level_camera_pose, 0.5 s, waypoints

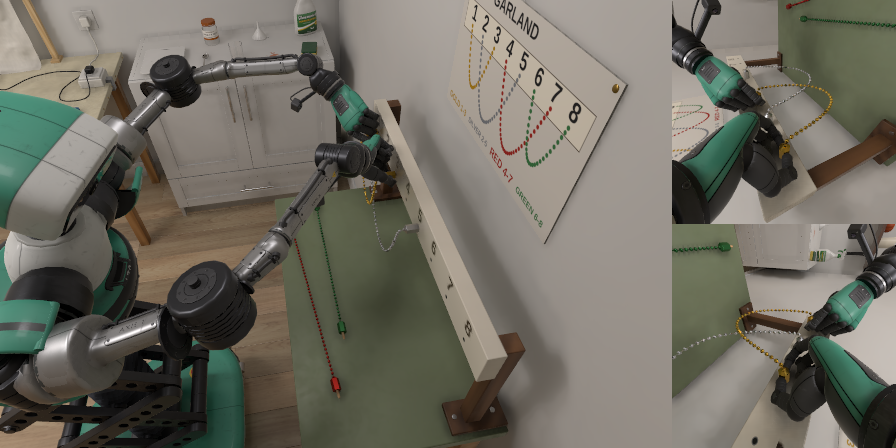R 112 622 716, 78 61 10, -23 13 96, 4, tips 20 33 106, 19 59 108, 6 45 63, -11 43 56, -22 42 51. L 84 621 871, 77 61 17, -12 -12 98, 4, tips 21 -33 106, 18 -59 108, 6 -45 63, -10 -44 56, -22 -42 51. Base. Camera 869, -2 73 68, 100 2 0
R528655429578561510477513596004t500500500i500500500m500500500r500500500l500500500 L521655468577561517488488598004t500500500i500500500m500500500r500500500l500500500 B500500500

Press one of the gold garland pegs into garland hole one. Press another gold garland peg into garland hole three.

R531656429578562510477513597000t499518489i502482489m500499500 L524656469577561517488488598000t498483490i504517489l501501500
